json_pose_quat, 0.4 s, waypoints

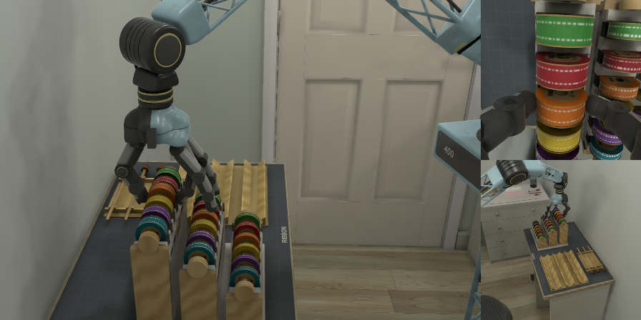R 783 -22 193, 1 -1 -100, -97 26 -1, 46, tips 0 -36 176, 30 95 176, 0 34 178, -30 95 176. Base. Camera 854 929 727, -20 -87 -44, -97 23 0
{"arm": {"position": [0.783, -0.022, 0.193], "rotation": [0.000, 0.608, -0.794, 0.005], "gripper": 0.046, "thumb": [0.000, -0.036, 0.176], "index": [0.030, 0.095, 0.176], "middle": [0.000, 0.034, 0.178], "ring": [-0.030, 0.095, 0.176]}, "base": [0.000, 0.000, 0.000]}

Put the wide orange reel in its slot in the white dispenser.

{"arm": {"position": [0.783, -0.022, 0.189], "gripper": 0.051, "thumb": [0.000, -0.038, 0.176], "middle": [0.000, 0.035, 0.178]}}
